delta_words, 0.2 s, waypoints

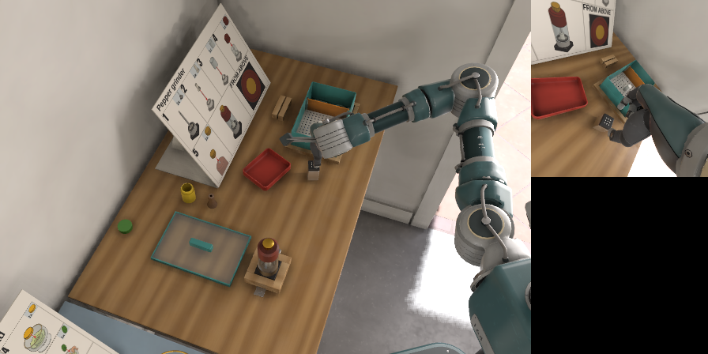R 134 1108 831, -1 100 0, 1 0 100, 28, tips 15 17 124, 15 76 125, 6 44 74, -10 40 66, -21 39 60. Base. Camera 1205, 0 82 57, 100 0 0

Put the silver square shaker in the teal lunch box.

R left 1 down 16 near 2 open 1t500500500i500500500m500500500r500500501l501500500 B500500500
